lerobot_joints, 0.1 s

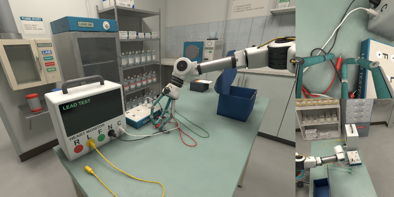R joints 115 56 -119 80 -55 55 -154, 695 -236 18, 22 44 -87, 95 -30 10, 20, tips 0 -36 199, 6 4 200, -6 3 199. Torso joints 218. Base. Camera 291 231 387, 65 -67 -36, -73 -68 -4
{"j1.pos": 115.2, "j2.pos": 56.2, "j3.pos": -119.1, "j4.pos": 79.8, "j5.pos": -54.9, "j6.pos": 55.5, "j7.pos": -154.1, "grip.pos": 12, "thumb_x.pos": 0.0, "thumb_y.pos": -35.8, "thumb_z.pos": 199.3, "index_x.pos": 5.7, "index_y.pos": 3.5, "index_z.pos": 199.9, "middle_x.pos": -6.2, "middle_y.pos": 3.1, "middle_z.pos": 199.3, "t1.pos": 217.9, "forward.pos": 0.0, "left.pos": 0.0, "turn_left.pos": 0.0}

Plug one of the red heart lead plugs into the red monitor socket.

{"j1.pos": 114.6, "j2.pos": 57.5, "j3.pos": -118.9, "j4.pos": 79.5, "j5.pos": -55.0, "j6.pos": 55.7, "j7.pos": -155.5, "grip.pos": 12, "thumb_x.pos": 0.0, "thumb_y.pos": -36.0, "thumb_z.pos": 199.4, "index_x.pos": 5.2, "index_y.pos": 3.6, "index_z.pos": 199.7, "middle_x.pos": -5.7, "middle_y.pos": 3.1, "middle_z.pos": 199.1, "t1.pos": 218.0, "forward.pos": -0.1, "left.pos": 0.0, "turn_left.pos": 0.0}
